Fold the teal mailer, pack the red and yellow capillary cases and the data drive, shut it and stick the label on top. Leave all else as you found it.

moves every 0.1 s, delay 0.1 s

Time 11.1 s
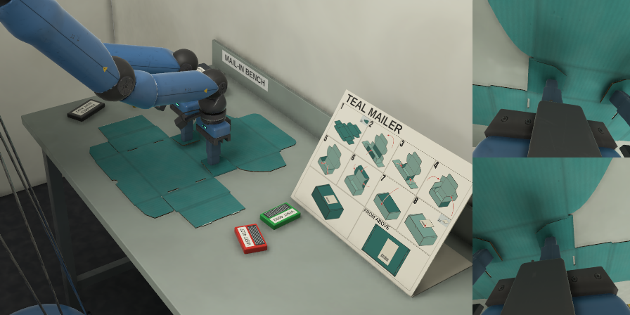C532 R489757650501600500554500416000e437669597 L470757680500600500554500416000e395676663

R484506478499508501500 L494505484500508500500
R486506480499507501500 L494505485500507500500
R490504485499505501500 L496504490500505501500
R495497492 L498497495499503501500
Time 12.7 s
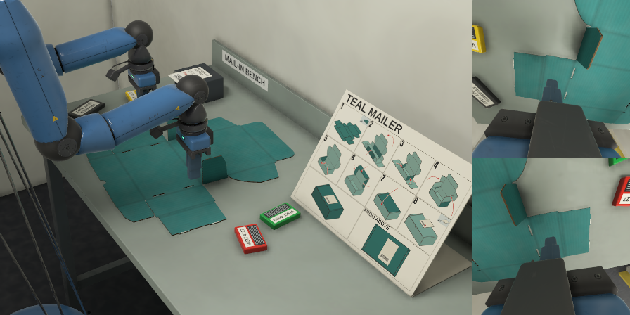C532 R474743607500600500544500410000e405688562 L434743688500600500544499410000e357688657

R463519468 L452519489
R464519469 L454519490
R466517471 L456517490
R474513478 L466513492
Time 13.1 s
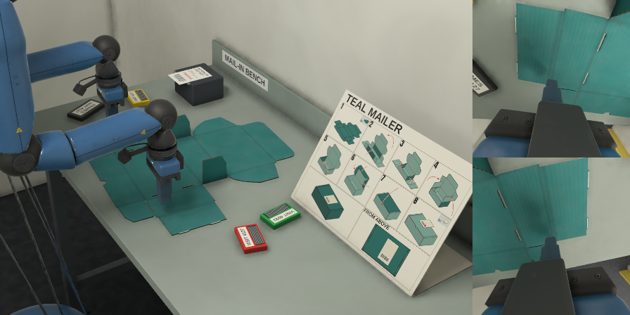C532 R460751595500600500544500410000e391688553 L416751684500600500544500410000e343688651

R483508486 L478509495
R492504494 L491504498
L498501500
hold
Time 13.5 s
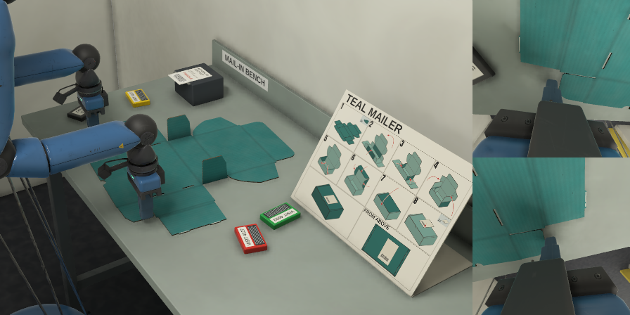C532 R451754588500600500544500410000e383687548 L405755681500600500544500410000e334687646

hold
R500505500 L500505499
R499509500 L500510498
R499510500 L501511498
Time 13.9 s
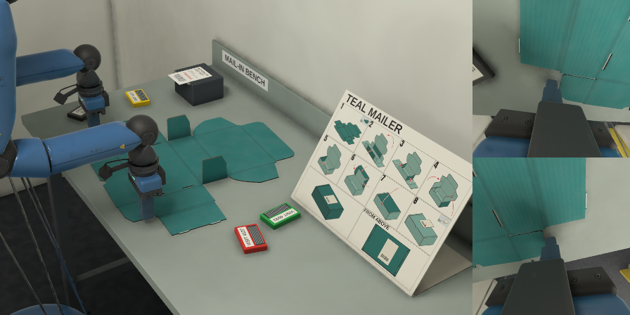C532 R451756588500600500544500410000e383687548 L405756681500600500544500410000e334687646

R499510501 L501509499
R499506503 L502505497
R497502505 L502502495
R497501506 L503501494
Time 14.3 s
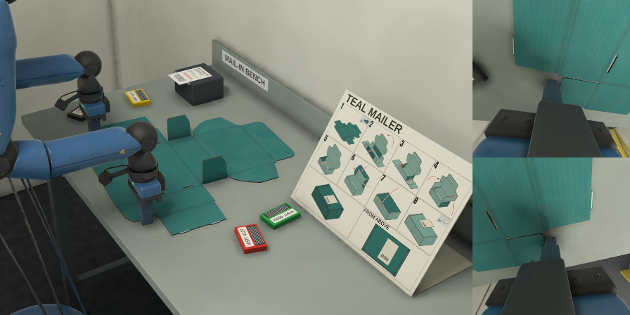C532 R451759589500600500544500410000e383687549 L406759680500600500544500410000e335687646

R497501506 L503501494
R498500504
R499499504 L502499497
R499497504 L502497497
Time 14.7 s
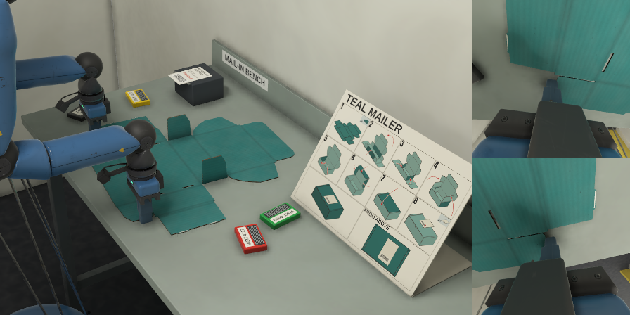C532 R450759590500600499544499410000e384687548 L406759679499600501544501410000e334687647

R499494504 L502494496
R498491504 L502492496
R497489504 L502490495
R497487506 L503487494
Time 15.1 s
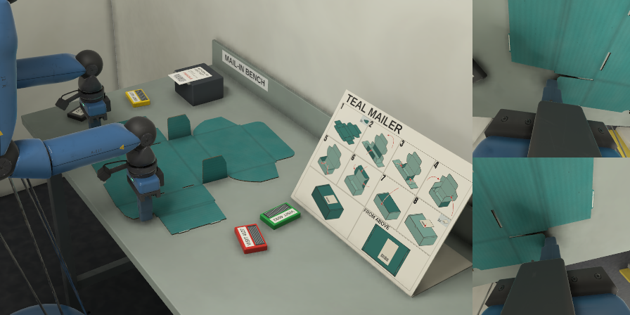C532 R450757591500600499544499410000e384687548 L407757679499600501544501410000e334687647

R496486507 L503485493
R495484510 L505484490
R493484514 L507485486
R491486519 L509487481
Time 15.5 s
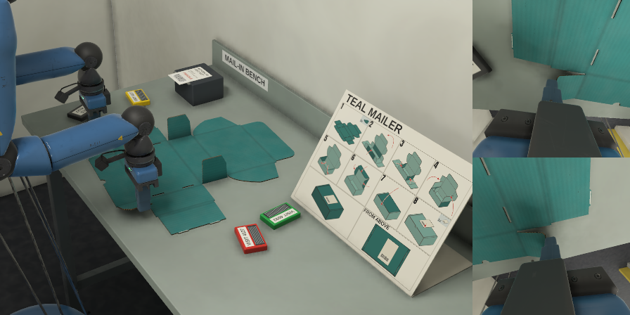C532 R449749593501600499544498410000e384687547 L408749677499600501544501410000e333687648

R489490523 L511490477
R487495527 L514495472
R487499529 L516498472
R487500530 L515500472
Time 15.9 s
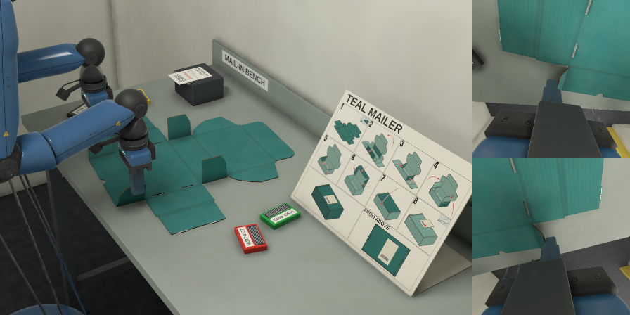C532 R445745601500600499544499410000e387687547 L412745668500600501544501410000e334687650

R486504528 L513505473
R487511525 L512511475
R489517522 L511516478
R491520516 L508520483
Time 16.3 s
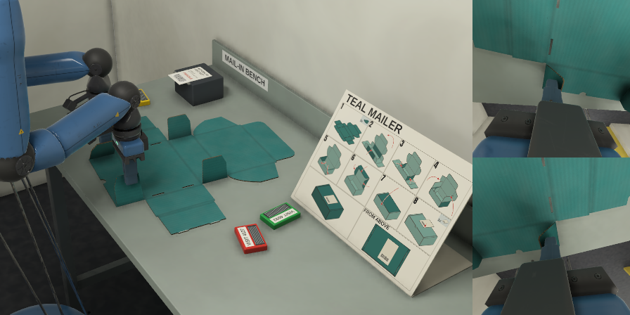C532 R439747613500600500544499410000e392688549 L418747656500600500544500410000e338688653

R494520512 L506521488
R497517507 L503517493
R498513503 L502512496
R499507501 L500507499
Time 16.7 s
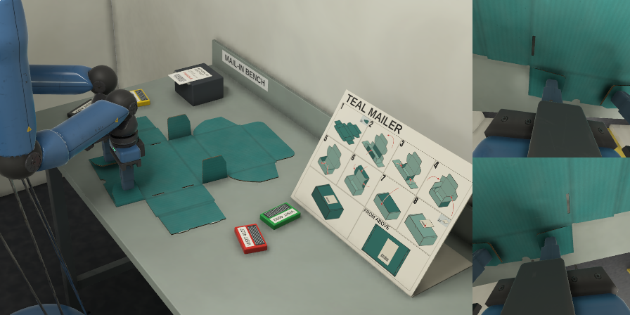C532 R436756619500600500544500410000e394688552 L420756651500600500544500410000e341688654

hold
R500498499 L500498501
R501490497 L499490502
R503477494 L497477507
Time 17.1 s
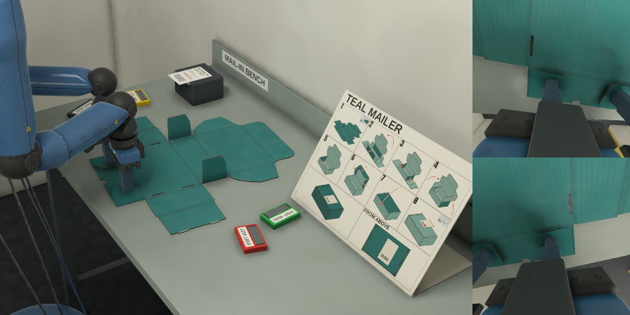C532 R436756619500600500544500410000e394688552 L420756651500600500544500410000e341688654

R505467489 L494467511
R508466481 L490466518
R511470476 L487470523
R510479480 L490479520
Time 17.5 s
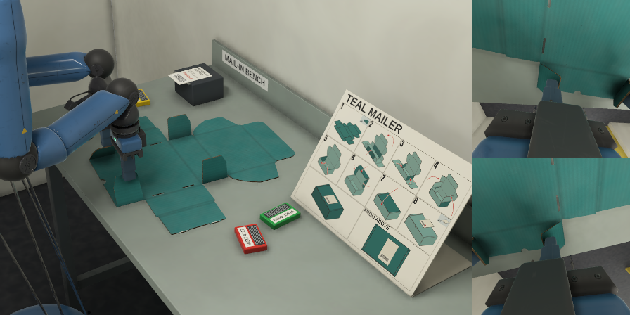C532 R439744614500600500544500410000e392688549 L418744656500600500544499410000e338688653

R507487486 L494487514
R505494493 L497494508
R502498498
hold
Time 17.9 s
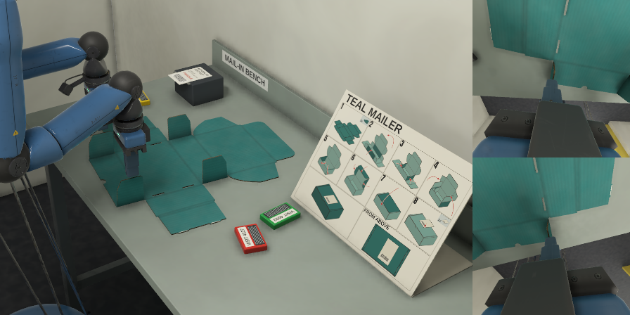C532 R442738608500600500544501410000e389688548 L415738662500600499544499410000e336688652

hold
hold
R500500500500497500540 L502500499500503500540
R500500500500494500540 L505500498500506500540
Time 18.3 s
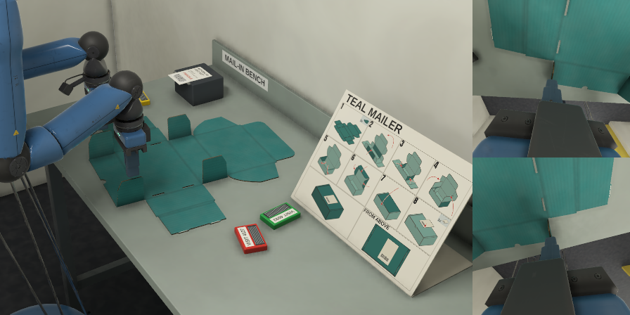C532 R442738608500600500544500410000e390688548 L415738662500600500544500410000e336688652

R500500500500489500540 L510500496500510500540
R499500500500484500540 L514500495500514500540
R499500500500482500540 L516499494500517500540
R500500500500482500540 L516499494500518500540
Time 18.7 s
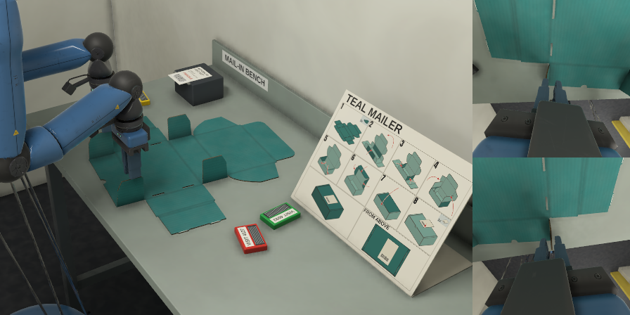C532 R442738608500600500558500419023e389688548 L419738661500600500530500405020e340688653

R499499500500482500540 L516499494500518500540
R499499500500482500528 L516499494500517500540
R499500500500481500500 L516500493500517500530
R499500500500481500500 L516500493500518500500
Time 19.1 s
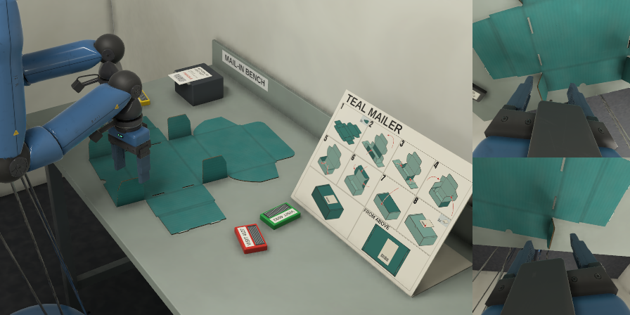C532 R441737608500600500581500441080e389688548 L427737657500600500500500400085e349689654

R499500500500482500500 L516499494500518500500
R499499500500482500500 L516499494500518500500
R499500500500482500500 L517500494500517500500
R500500500500482500500 L516500494499517500500
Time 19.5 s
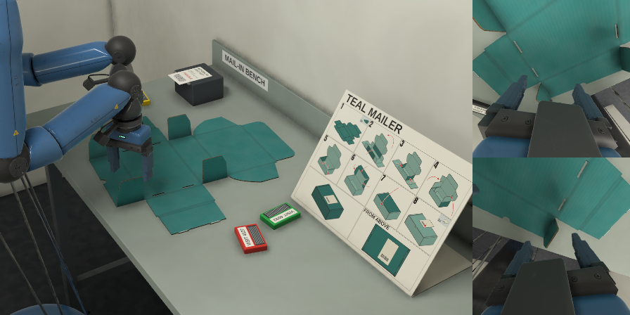C532 R441737608500600500593500463080e389688547 L433737655500600500476500403094e354689654

R500500500500481500500 L516501494499518499500
R499500500500481500500 L516503493500518499500
R499500500500482500500 L515507492500517500500
R499500500500482500500 L514509492500517500500
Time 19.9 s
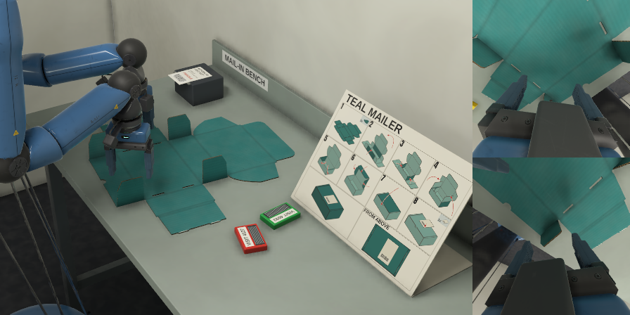C532 R441738608500600500600500491080e389688547 L440738652500600500451500413094e361688653

R499500500500482500500 L513513492500517500500
R499500500500482500500 L514517492500518499500
R499500500500482500500 L513520491500518500500
R499502500500482500500 L512520491500517500500
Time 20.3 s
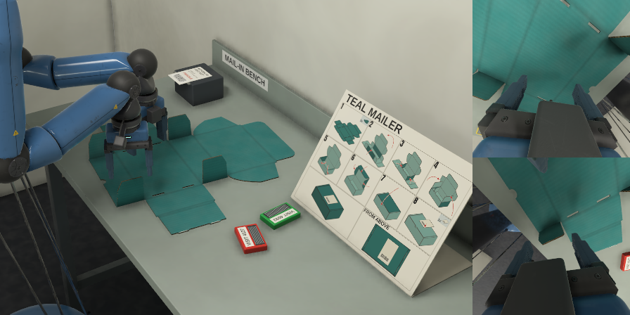C532 R441738608500600500598500519080e389688547 L447744649500600500429500429094e367687653

R499506500500483500500 L512520491500517499500
R499510500500486500500 L511519492500516499500
R500514500500493500500 L508514494500512500500
R500516500500498500500 L505508496500507500500
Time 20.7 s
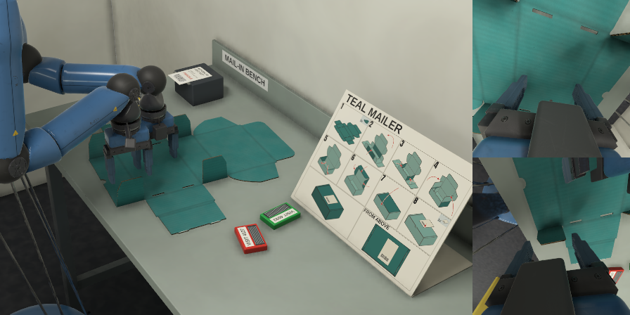C532 R440741608500600500590500544080e389688547 L452754644500600500412500452094e374685651

R500510500 L502504498
R499503500
hold
hold
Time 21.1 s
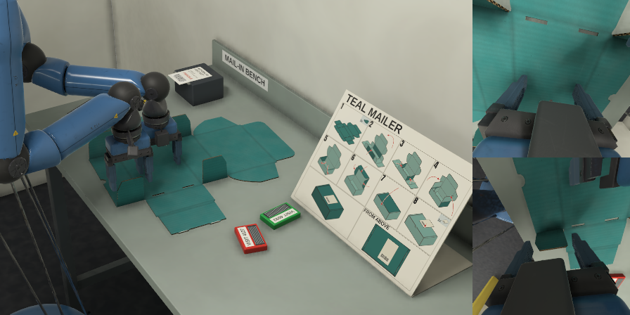C532 R440745608500600500590500544080e389688547 L453756644500600500411500455094e375685651

R501500500 L500502500500501500500
R502500501 L500505500
R502501502 L500507500
R502501502500501500500 L499508500
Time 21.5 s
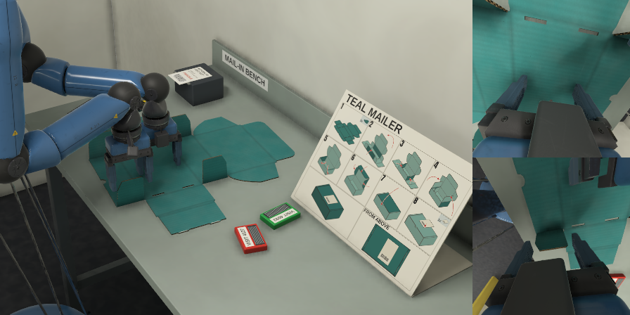C532 R441745608500600500590500544080e389688547 L453757644500600500410500456094e375685651

R502501502 L499507500
R502500502 L499506500
R506498503 L499507500
R510496504 L499507500500501500500
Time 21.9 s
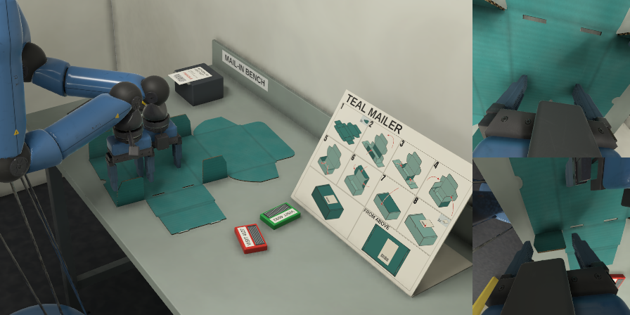C532 R441745609500600500590500543080e390688548 L453758644500600500410500456093e375685651

R512494505
R513493507
R516493508
R518494509
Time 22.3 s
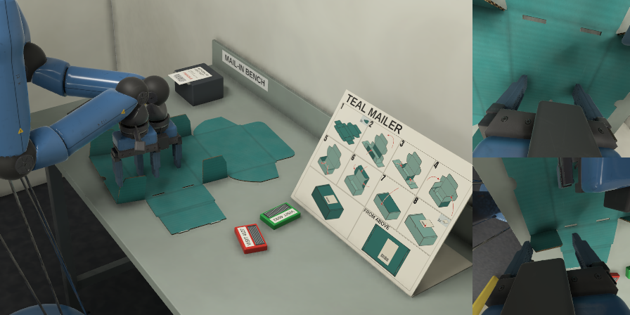C532 R445742611499600499590502544082e394688553 L453758644500600500410500456093e376685651

R521495511
R523497511
R525499512
R527503512
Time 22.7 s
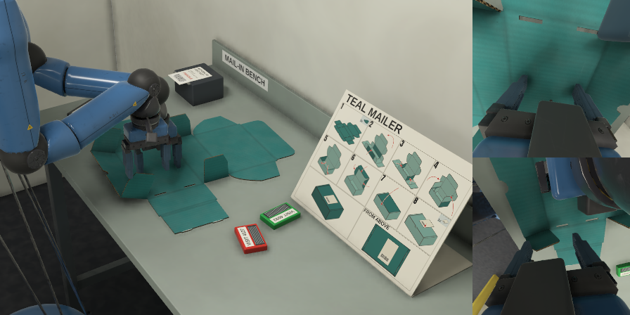C532 R451739614498600499590503543082e398689557 L453758644500600500410500457093e376685651

R527508512
R524511511
R515512507
hold
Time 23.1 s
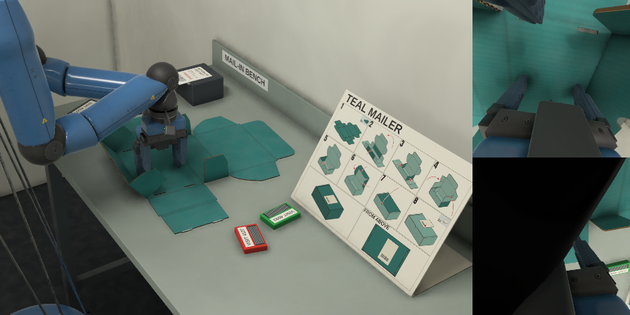C532 R461738619498600498590503543080e406688565 L453758644500600500410500457093e376685651

L499507501500500500500
hold
R501510499
R506510502501499498500
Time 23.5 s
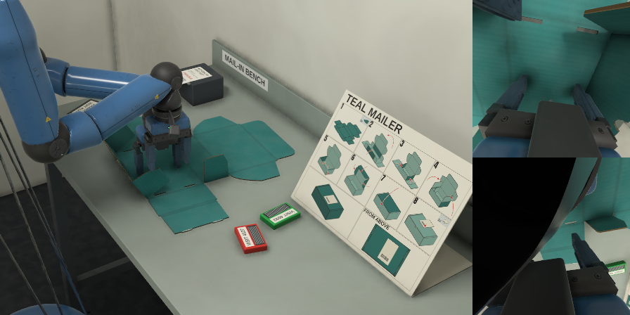C532 R462738619498600499590502543080e407688565 L453758644500600500410500457093e376685651

R512511505501498498500
R515513507501498498500
R515515506 L499506501
R513517505 L499500501
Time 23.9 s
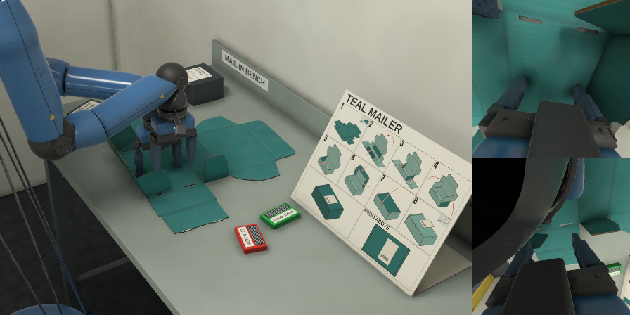C532 R467740622499600499589502545080e411687569 L453758644500600500410500457093e375685651

R510517504 L498491501499500500500
R504514502 L498473502497499499500
L498459502495499497500
R501508500502500498500 L495454502493499496500
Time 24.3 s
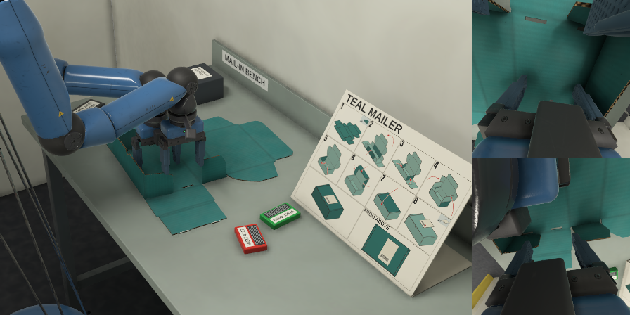C532 R471743623498600498589503545081e413686571 L453753644501600498410500456094e373686652

L492456499491498496500
L482472487488499495500
L473489475486500493500
R501507500 L473503472487500494500
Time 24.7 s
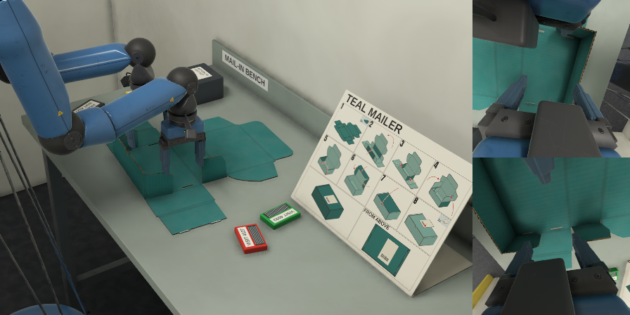C532 R471743623497600498589503545081e413686571 L446735640510598481411500455094e359688653

L480513475489500495500
L491523483
L500528491
L504524495
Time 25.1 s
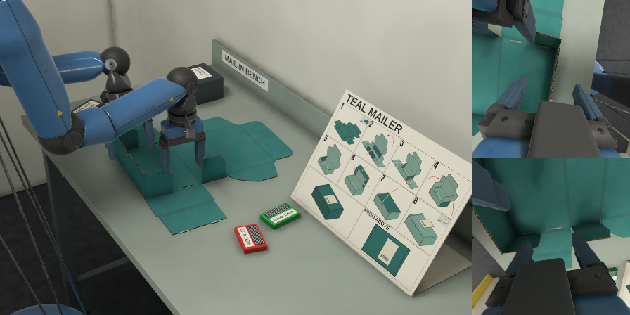C532 R471743623498600499589502546080e413686571 L439740632516594470411500454094e350689654

L503518497
L502510498
hold
hold
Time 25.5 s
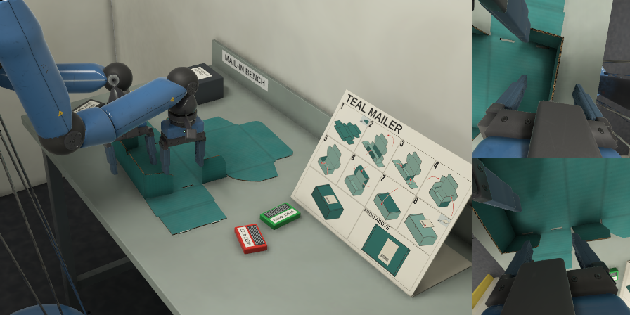C532 R471743623497600498589503545081e413686571 L440748630515594470411500455094e351689653

hold
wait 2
L502501501
hold
hold
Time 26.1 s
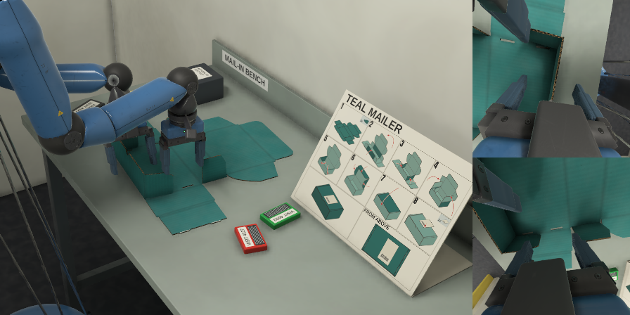C532 R471743623498600498589503545081e413686571 L440748630516594470411500454094e351689653

hold
L501500500499500500460
L501500500499500500460
L501501501500500500460
hold
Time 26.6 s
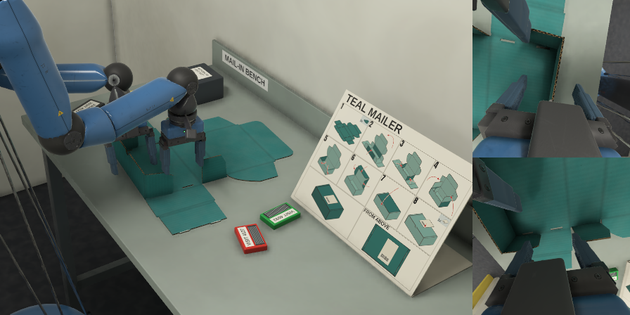C532 R471743623498600498589503545081e413686571 L440748630516594469411500454094e351689653

L501500500500500500460
L501500500500500500460
L501501500500500501460
L501501500500500501460
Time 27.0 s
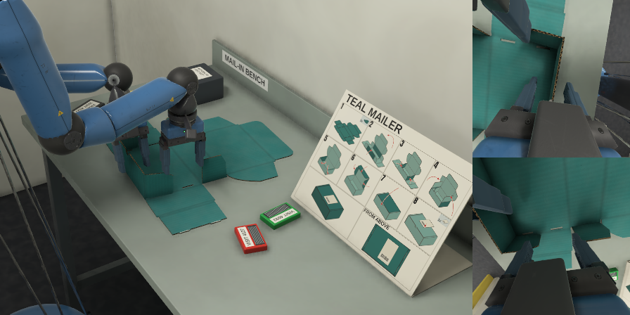C532 R471743623498600498589503545081e413686571 L440748630516594469411500454048e351689653

L502500500500500500460
hold
hold
hold
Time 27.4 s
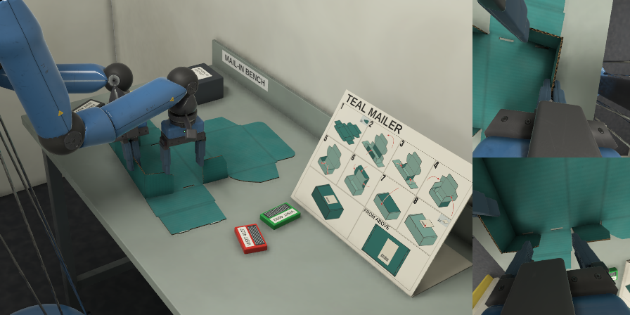C532 R471743623498600499589502545080e413686571 L440749630515594469411500455007e351689653

R500503500 L502501501
R500496500 L502503501
R507489503 L502504501
R519483509 L501504500
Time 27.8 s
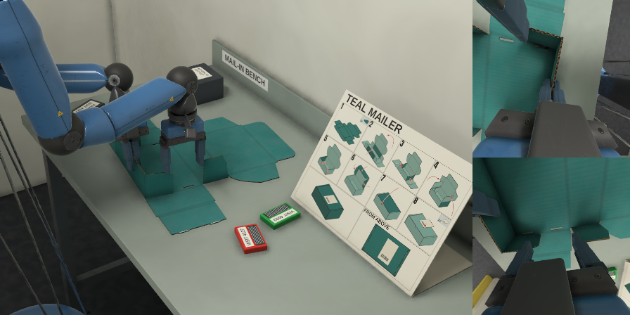C532 R471742624499600499589502546080e413686571 L440749630515594469411500455007e351689653

R531485517
R541494522
R541504521
R533513516
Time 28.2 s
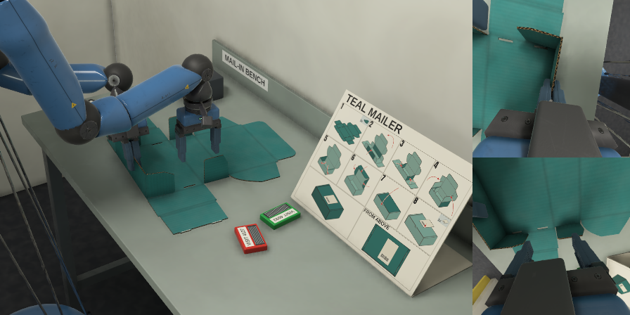C532 R485737631499600500589501545080e427680581 L440749630516594469411500455007e351689653

R520523510
R507531504
R500532500
R499526499
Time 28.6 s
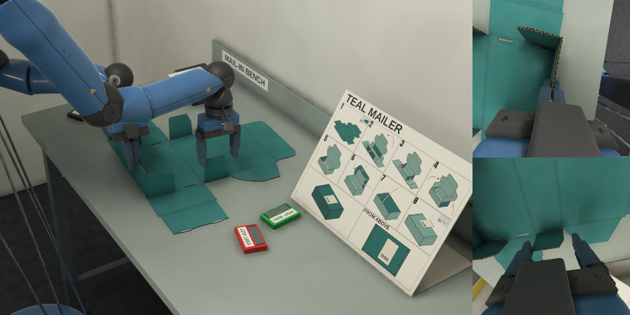C532 R492748635499600499589501545080e432677585 L440749630516594469411500455007e351689653

R498516499
R495507497
R494501496
R495497497
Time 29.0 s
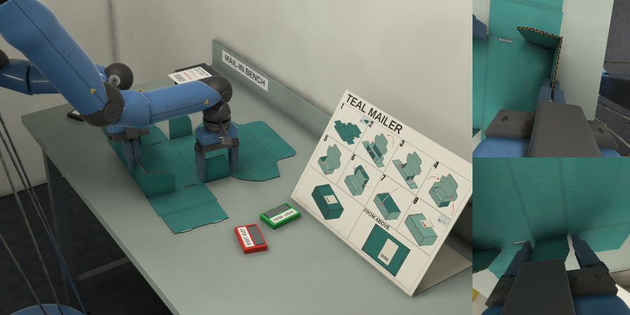C532 R491754634500600500589500545080e431678585 L440749630516594469411500455007e351689653

R497496499
R497495499
R495492497
R493490496
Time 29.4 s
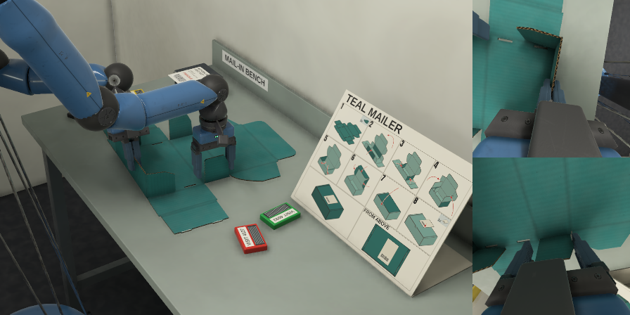C532 R490752633500600500589500545081e429679583 L440749630516594469411500455007e351689653

R490489495
R487488493
R485487491
R482488490
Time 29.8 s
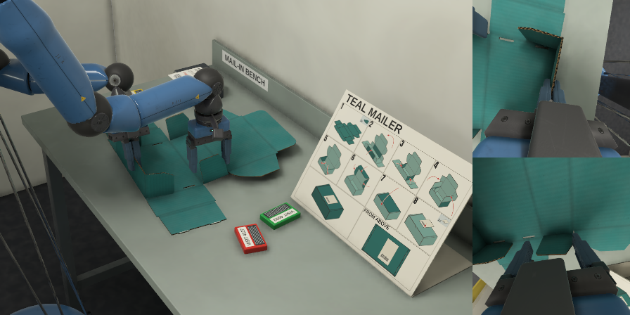C532 R486745631501600500589499545081e424682579 L440749630515594469411500455007e351689653

R480490490
R478493489
R478496488
R477500488
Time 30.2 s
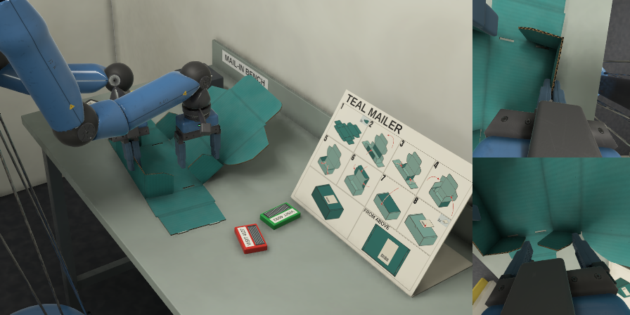C532 R479741628502600501589498545081e418684575 L440749630515594469411500455007e351689653

R478504488
R480507489
R482509490
R485510491
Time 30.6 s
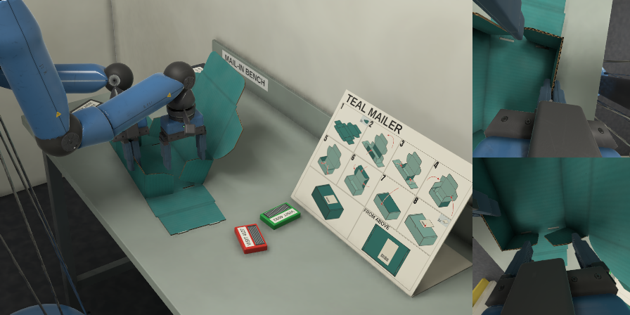C532 R471739624502600501589497545081e411687569 L440749630515594469411500455007e352689653

R489509493
R492508495
R495507497
R498506498
